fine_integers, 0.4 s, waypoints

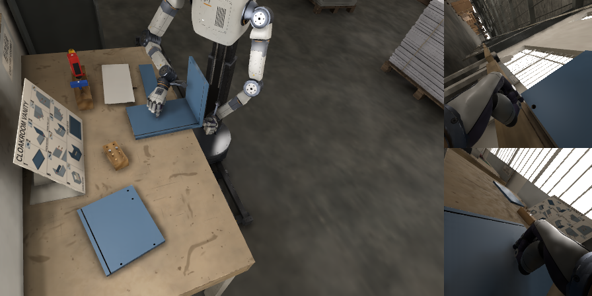R 544 -56 875, 40 8 -91, 90 16 40, 0, tips 21 44 80, 17 51 125, 6 44 75, -10 41 66, -23 39 60. L 434 152 837, 82 -44 37, -38 -90 -22, 0, tips 21 -44 80, 18 -48 124, 6 -44 75, -10 -40 66, -22 -39 60. Base. Camera 1385 538 1888, -63 -16 -76, -43 89 16
54396,-5605,87499,18260,21803,4691,0,2128,4388,8031,1667,5094,12535,600,4388,7458,-977,4063,6617,-2267,3886,5965,43396,15180,83730,15417,-5847,24221,0,2099,-4400,8022,1760,-4752,12447,591,-4358,7455,-998,-3999,6605,-2186,-3853,5952,0,0,0

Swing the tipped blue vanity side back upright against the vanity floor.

54634,-5913,85407,18431,21926,4231,0,2203,4454,8070,1563,5620,12642,590,4325,7465,-978,4014,6676,-2262,3888,5958,44844,14247,83701,15513,-5760,24163,0,2098,-4410,8002,1760,-4738,12467,551,-4301,7453,-999,-4000,6594,-2177,-3855,5945,-9,-14,-1
